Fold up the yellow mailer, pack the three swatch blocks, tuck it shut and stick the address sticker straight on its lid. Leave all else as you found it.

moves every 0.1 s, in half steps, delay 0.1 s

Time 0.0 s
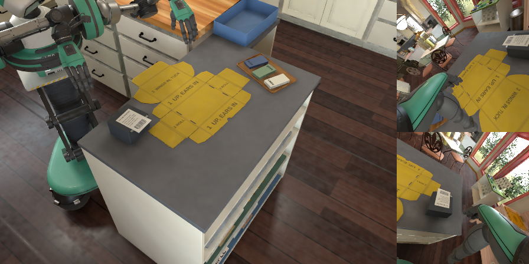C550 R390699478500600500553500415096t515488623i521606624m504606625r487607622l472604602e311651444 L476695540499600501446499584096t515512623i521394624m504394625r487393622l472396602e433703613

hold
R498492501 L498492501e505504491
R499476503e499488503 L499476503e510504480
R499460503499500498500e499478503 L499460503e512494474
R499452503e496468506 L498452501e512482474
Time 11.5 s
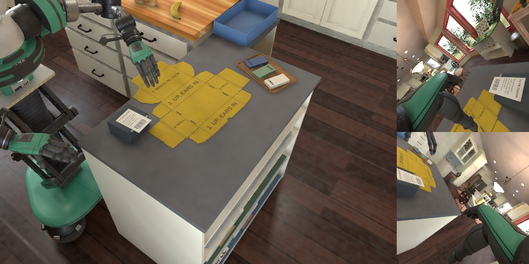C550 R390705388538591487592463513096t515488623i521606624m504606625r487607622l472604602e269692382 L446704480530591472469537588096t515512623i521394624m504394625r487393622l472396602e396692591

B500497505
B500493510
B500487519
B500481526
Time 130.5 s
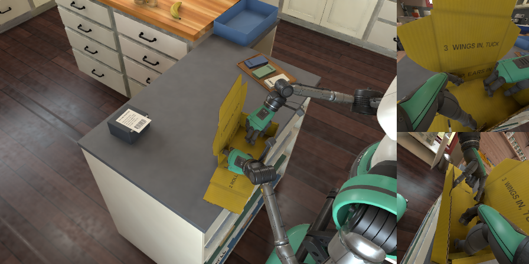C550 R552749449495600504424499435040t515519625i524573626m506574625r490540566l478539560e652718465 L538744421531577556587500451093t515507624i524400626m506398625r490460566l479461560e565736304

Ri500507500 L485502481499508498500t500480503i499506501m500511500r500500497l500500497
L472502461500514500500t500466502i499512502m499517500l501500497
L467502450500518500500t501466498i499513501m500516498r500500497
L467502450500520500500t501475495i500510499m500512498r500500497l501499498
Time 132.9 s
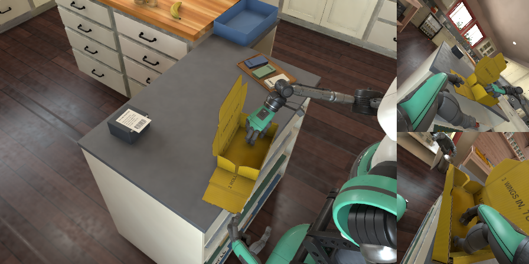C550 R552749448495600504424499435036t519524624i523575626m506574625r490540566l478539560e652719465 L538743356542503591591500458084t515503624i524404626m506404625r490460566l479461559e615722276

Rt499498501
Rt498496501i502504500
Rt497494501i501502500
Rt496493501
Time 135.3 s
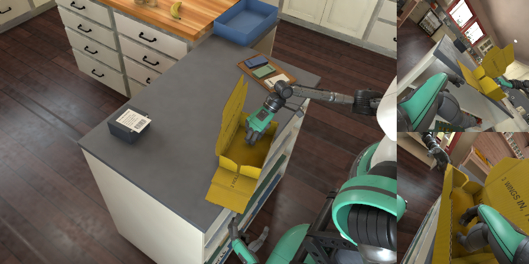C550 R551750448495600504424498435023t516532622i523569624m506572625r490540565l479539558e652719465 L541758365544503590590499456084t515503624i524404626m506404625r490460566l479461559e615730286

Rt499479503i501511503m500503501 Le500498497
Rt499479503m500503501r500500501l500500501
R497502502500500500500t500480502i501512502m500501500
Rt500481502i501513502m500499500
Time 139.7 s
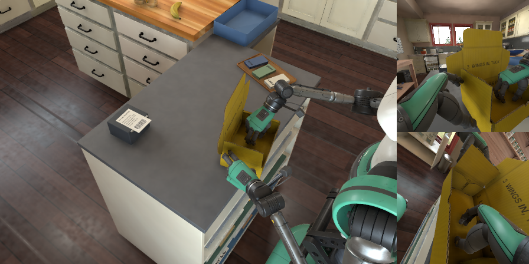C550 R552749447495600505424499435033t516524624i523569625m506574626r490540566l478539559e652718465 L533731405509569571577541451091t515506624i524400625m506401625r490460566l479461559e583733285

Rt499477501i502512501 L501498512493512508500
Ri501512501
Rt499479500
hold
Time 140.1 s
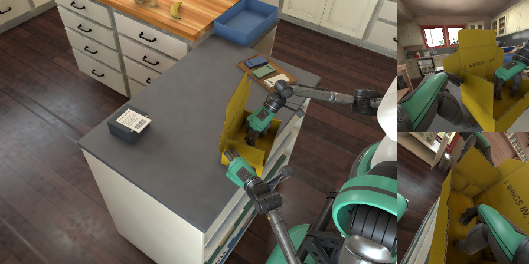C550 R552749447496600505424500435041t515518625i524574626m506574626r490540566l478539559e651718465 L533731406510572568572542445090t515506624i524400625m506401625r490460566l479461559e576731284

hold
Rt501493500
Rt502500500i500506500
R505534504t502505500i500505500 L501502504503494498500t500501500m500499500
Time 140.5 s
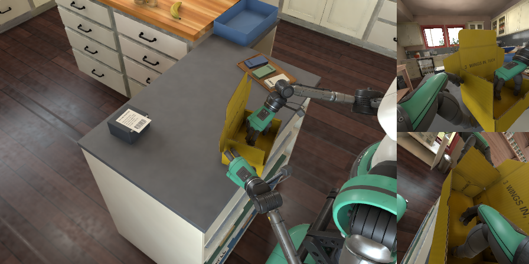C550 R552749448495600504424499435059t514502625i524577626m506574626r490540566l478539559e652718465 L533731406510572568572542445090t515506624i524400625m506401625r490460566l479461559e576731284

R504536505t502509501i500504501 L510504510507484492500
R504538505t502512501i500503501 L515506513508478491500i500499500
Rt503516500i500502501 L517506515510476490500
R502538503t503519500 L512504516506486495500
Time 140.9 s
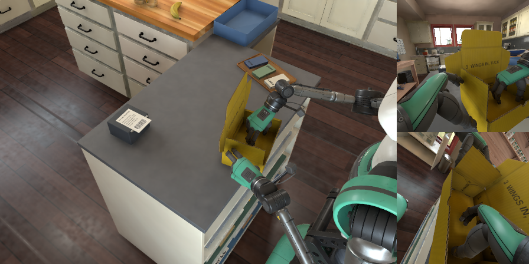C550 R552750448495600505424499435058t514503625i524578625m506574626r490540566l478539559e652718465 L536731407505568573580541457092t515507624i524399625m506400625r490460566l479461559e587735289

Rt503521499i500500501 L505500516498502504500i500501501
Rt504523499i500498501 L499498516492516509500m500499500
Rt504525498i499497501 L501498517490528510500
Rt504525498i499496501 L499500516490526507500
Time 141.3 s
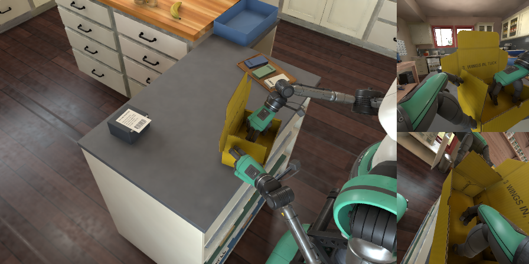C550 R552749448496600505424500435052t514509625i524579625m506574626r490540566l478539559e652718465 L538731410505569572577543453093t515507624i523399626m506399625r490460566l479461559e590737292

Rt504523497i499496501 Li502501500
Rt504521497i499496501
L499502506i503501500
Rt500498501i500498501 L499502506
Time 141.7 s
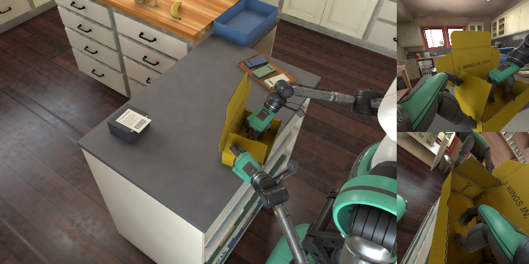C550 R552750447494600503424498435027t518533622i523574626m506574626r490540566l478539559e652718465 L538731411509571569572543446093t515507624i523398625m506399625r490460566l479461559e580734289

R506536508t498488503 L500502507497506502500t500498500i501502500
R506532508t497486503 L503504513491512505500t500489502i500506501m500505500r500500499
R506530508t497485502 L504504515486516505500t501476502i500512502m500512500r500500497l500500498
Rt497484502i500502501 L505504514485518507500t501465500i500520503m500518500l500500497
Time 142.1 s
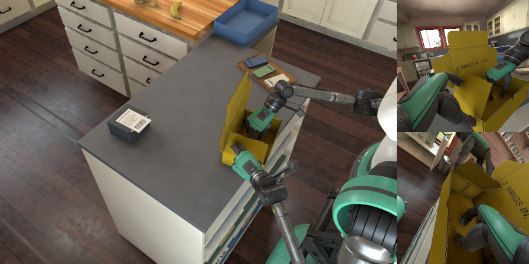C550 R552750447494600503424497435028t517530623i523572626m506574626r490540566l478539559e652719465 L539731412511574566568543440085t515500625i523399625m506402625r490460565l479461559e577734289

Rt497484501i500503500 L505506514486520508500t501474498i500517502m500513499r500500497l501500497
Rt497485501i501505500 L507506515485522509500t502476494i500519499m500513498r500500497l501499498
Rt498486502i501507501 L507504515485524509500t502492497i500511499m500506499r500500497l501499498
Rt499488501i501508501 L505506514485524509500t501507500i500502499m500498500r500500497l500500498
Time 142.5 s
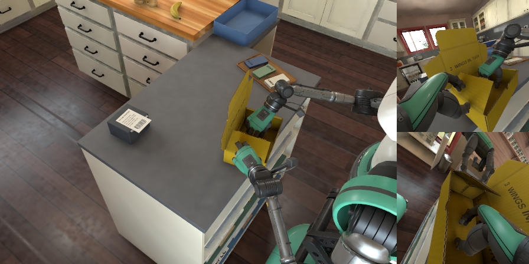C550 R552750448495600505424499435036t514520623i523569625m506574626r490540566l478539559e652718465 L541732413515582556555540426033t515468623i523419627m506421624r490460561l479460555e565730290

R505530504t500490501i501509501 L504508512482524509500t501513502m500495501r500500499
Rt500492501i501509501 L503508513477522510500t499516502i501496500m500494501r500500502l500501502
Rt501494501i501509501 L501510514473520511500t499516501i501495500m500495501r500500504
Rt502497501i501509501 L502512516471520512500t499514500i501495499m500495501r500501504l500500505
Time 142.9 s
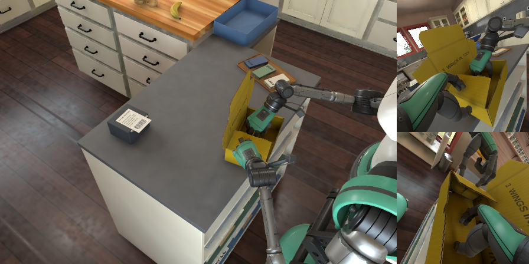C550 R552750448496600505424500435045t513513624i523573625m506574626r490540566l478539559e652718465 L542733414516590541538532413050t515482625i523417626m506417624r491460561l479461555e554726293

Rt502499501 L499512516471520512500t500504499i500502499m500501501r500500502l500500503
Rt503501501i501507502 L497514512470518513500m500504501r499500502
Rt503503501i501505502 L497514512468516514500m500505501l500500501
Rt503504501i501504502 L497512512468516514500r500500502
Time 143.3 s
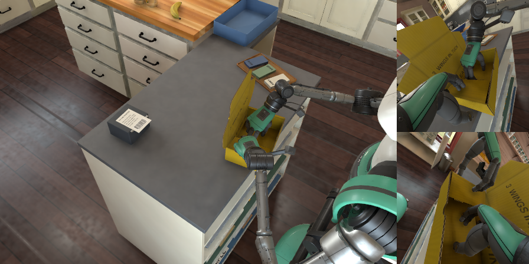C550 R552749448496600505424500435048t514513625i524576625m506574626r490540566l478539559e652718465 L542735415510598519522516404058t515489624i524417625m506416625r490460565l479461559e545722303

Rt503505501i501504501 L496514508475516517500t500496500i500504500m500505500
Rt503506500 L495518504485516517500t500495500i500503500m500502500r500499500
Rt503506500 L496520501492516516500t501484498i500508499m500507499r500499498l500500498
Rt503507499i501502500 L493520500495516516500t501490499i500504500m500505500r500500497
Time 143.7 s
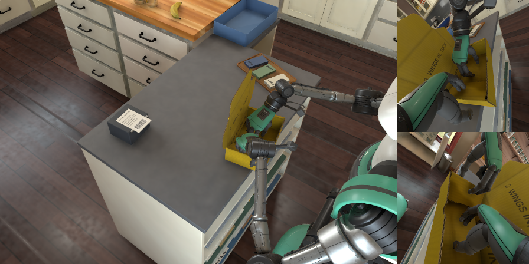C550 R552749448496600505424500435047t514514625i524577626m506574626r490540566l478539559e652718465 L542737416497600504509504400050t515485624i523420625m506418624r490460566l479461559e540720311

Rt503508499i500501500 L492520503492518516500t500498500i500501500m500502500r500500497l501500497
Rt503509499 L491520505491522515500i500498501m500501501l501499498
Rt503510499i500499500 L488516504490526513500
Rt504511499 L488514504490528513500i500499500
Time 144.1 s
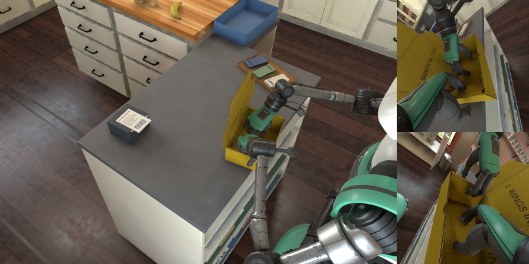C550 R553749448496600505424500435047t514514625i524578626m506574626r490540566l478539559e652718465 L541740416485599501492500400043t515479624i524423625m507419625r490460562l479460556e538718312

Rt504512499i500498501 L488514504490528513500t500501500
Rt504513499i500497501 L489516506490528513500
Rt504513499 L489514506486520511500
Rt503512499i500497500 L492512506479506509500t500496500i500505500m500505500
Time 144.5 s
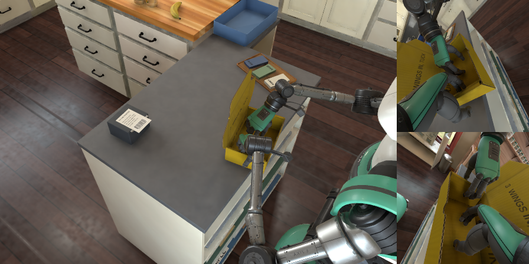C550 R552749448495600505424499435042t515518624i524577626m506574626r490540566l478539559e652718465 L539742416475597498472491404044t515480624i524421625m506420625r490460562l479460556e535716315

Ri500497500 L496510508478496507500
L498510507478494507500t500496500i500505500m500504500l500500501
Ri500496500 L498510504476494508500t500497500i500504500m500503500
Rt502506499 L496512501473492508500
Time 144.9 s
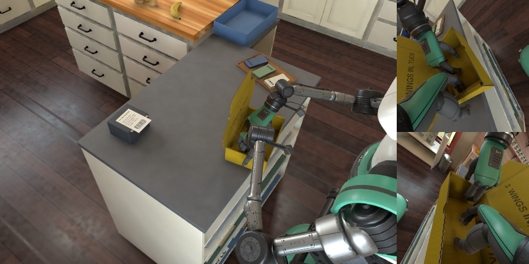C550 R552749448495600504424499435039t516522624i524577626m506574626r490540566l478539559e652718465 L539743417469594482474474407036t516476624i524425625m506424625r490460562l479460556e534714324

Ri499495499 L494512499473492508500
Ri499494499 L494512499475492507500
Rt501503500i499492499 L493512498473492508500
Rt501500501i499491500 L492514496467492510500
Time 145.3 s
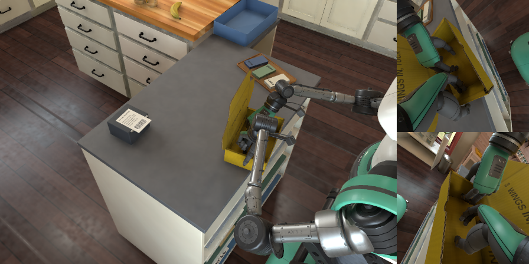C550 R552750448495600504424499435035t517526623i524578625m506574626r490540566l478539559e652718465 L538743417465587464481456412033t516474624i523427625m506425625r490460562l479460557e533712334

Rt500497501i499491499 L491512495472494509500
Rt499494502i499492500 L490510493
Rt499491502i499494500 L490510493
Rt498488502 L491508495497500500500
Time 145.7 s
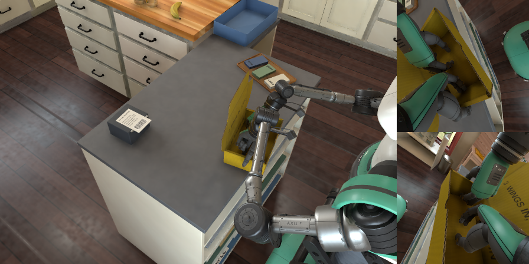C550 R552750447495600504424498435028t517530623i523571625m506574626r490540566l478539559e652718465 L538744415462579452486444419037t516477624i524426625m506423625r490460562l479460557e534710341

Rt498486502 L490508497
Rt498485502i500499500 L490508497497500500500
Rt498485502i500501500 L489508496
Rt498485502i500502501 L489508496498502501500
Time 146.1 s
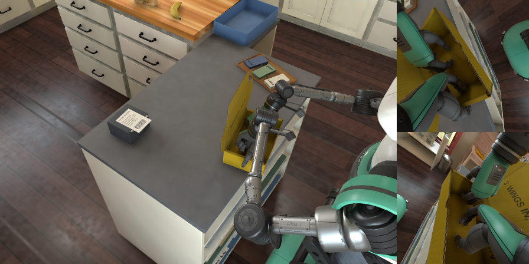C550 R552750447495600504424499435031t516526623i523570625m506574626r490540566l478539559e652718465 L537744415462579452485443419036t516476624i524426625m507423625r490460562l479460557e534710340

Rt499484502i500502501 L489508496
Rt499484502i500503501 L489508496497500500500
L487508500497504500500
Rt500488501i501503501 L482508503497510500500
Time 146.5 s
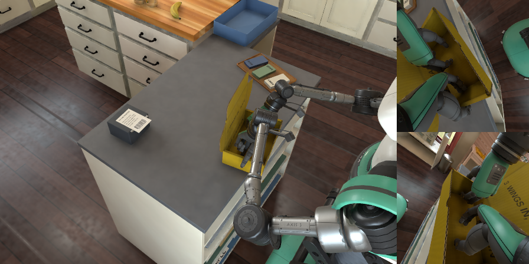C550 R552749448496600505424500435040t514518624i523572625m506574626r490540566l478539559e652718465 L536744414461579453484443419036t516476624i524426625m507424625r490460562l479460557e533710340

L479508506497514500500
Rt500492501 L478508507498514501500
Rt500495500i501502500 L476506508500514500500
Rt500497500i501502500 L476504508500516500500
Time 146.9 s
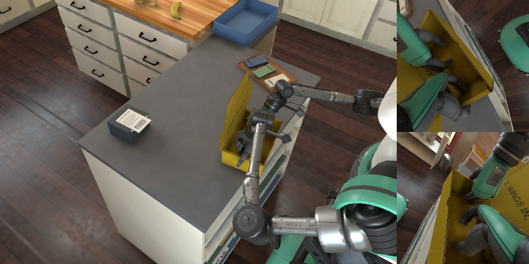C550 R552749448496600505424500436046t515513625i523574626m506574626r490540566l478539559e652718465 L533744416456579456475443422036t516476624i524426625m507425625r490460562l479460557e533709340

Rt500499500i501502500 L480504507500512500500
Rt500500501
Rt500502501
Rt500503501
Rt500503500
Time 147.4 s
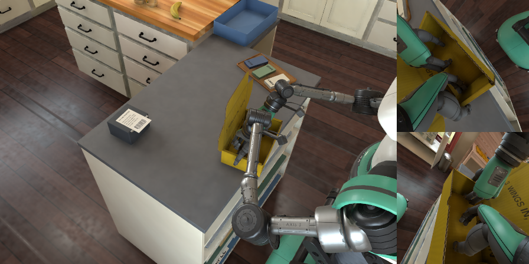C550 R552749448496600506423501436046t515514625i524575625m506574626r490540566l478539559e652718465 L531744417453579460470443424035t516476624i524425625m507426625r490460562l479460557e532708339

Rt500504500 L494504502
Rt501505500 L497504502498496501500
Rt501506500i501500501 L501504502498492501500
Rt501507499 L506504501500490500500
Rt501508499i501499501 L507504500500492500500
